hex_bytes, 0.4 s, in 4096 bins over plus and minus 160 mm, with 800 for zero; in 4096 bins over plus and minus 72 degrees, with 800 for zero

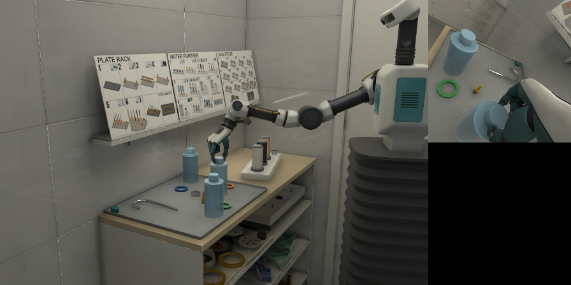R 20 486 1700, 0 100 0, -80 0 -60, 21, tips 15 22 124, 15 71 125, 6 44 65, -10 41 58, -21 40 52. Base. Camera 654, 0 24 97, 100 0 0

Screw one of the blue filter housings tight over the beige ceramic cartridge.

61957160C8087F781DEFF80080080080080080080080D7EC7F981E7E97FC80C7F8800800800
